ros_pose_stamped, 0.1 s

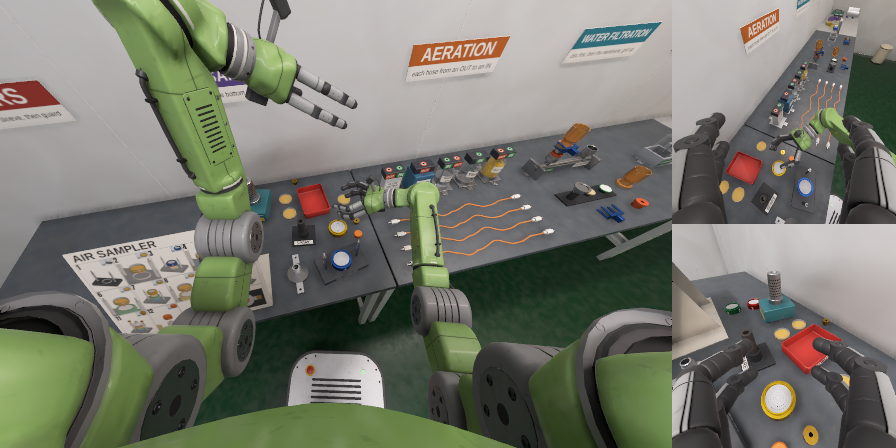R 605 -7 165, 28 87 -41, 95 -31 0, 66, tips 18 -42 147, 18 40 147, -18 40 147, -18 -40 147. L 547 44 530, 51 -64 -57, -78 -63 0, 126, tips 18 74 147, 18 -74 147, -18 -74 147, -18 74 147. Base. Camera 106 2 740, 57 2 -82, 3 -100 0
right_pose: {position: {x: 0.6054, y: -0.0068, z: 0.1653}, orientation: {x: -0.679, y: -0.493, z: -0.439, w: 0.322}}
right_gripper: {position: 0.0660}
right_thumb: {thumb_x: 0.0184, thumb_y: -0.0420, thumb_z: 0.1466}
right_index: {index_x: 0.0184, index_y: 0.0400, index_z: 0.1466}
right_middle: {middle_x: -0.0184, middle_y: 0.0402, middle_z: 0.1468}
right_ring: {ring_x: -0.0184, ring_y: -0.0397, ring_z: 0.1467}
left_pose: {position: {x: 0.5472, y: 0.0436, z: 0.5300}, orientation: {x: 0.800, y: -0.382, z: 0.417, w: 0.201}}
left_gripper: {position: 0.1261}
left_thumb: {thumb_x: 0.0184, thumb_y: 0.0740, thumb_z: 0.1466}
left_index: {index_x: 0.0184, index_y: -0.0740, index_z: 0.1466}
left_middle: {middle_x: -0.0184, middle_y: -0.0740, middle_z: 0.1466}
left_ring: {ring_x: -0.0184, ring_y: 0.0740, ring_z: 0.1466}
base: {forward: 0.0000, left: 0.0000, turn_left: 0.000}

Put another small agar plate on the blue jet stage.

right_pose: {position: {x: 0.6577, y: -0.0085, z: 0.1578}, orientation: {x: -0.719, y: -0.444, z: -0.457, w: 0.279}}
right_gripper: {position: 0.0678}
right_thumb: {thumb_x: 0.0184, thumb_y: -0.0418, thumb_z: 0.1466}
right_index: {index_x: 0.0184, index_y: 0.0416, index_z: 0.1466}
right_middle: {middle_x: -0.0184, middle_y: 0.0416, middle_z: 0.1468}
right_ring: {ring_x: -0.0184, ring_y: -0.0417, ring_z: 0.1467}
left_pose: {position: {x: 0.5471, y: 0.0436, z: 0.5300}, orientation: {x: 0.800, y: -0.383, z: 0.417, w: 0.201}}
left_index: {index_x: 0.0184, index_y: -0.0741, index_z: 0.1465}
left_middle: {middle_x: -0.0184, middle_y: -0.0741, middle_z: 0.1465}
left_ring: {ring_x: -0.0184, ring_y: 0.0741, ring_z: 0.1465}
base: {forward: 0.0000, left: -0.0001, turn_left: 0.000}
